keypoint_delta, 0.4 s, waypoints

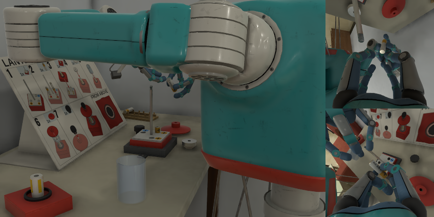R 31 185 1055, -67 52 -52, 29 84 46, 6, tips 0 23 85, 10 0 124, 0 43 123, -14 0 126. L 4 143 1017, 69 60 41, -70 40 59, 32, tips 0 22 123, 22 0 123, 0 -23 123, -23 0 123. Base. Camera 357, 0 24 97, 100 0 0

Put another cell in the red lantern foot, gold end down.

R511501485490489507492484495t500500500i496500498m500500500r503500498 L508502492507485509500469536t500500500i500500500m500501500r500500500 B500500500
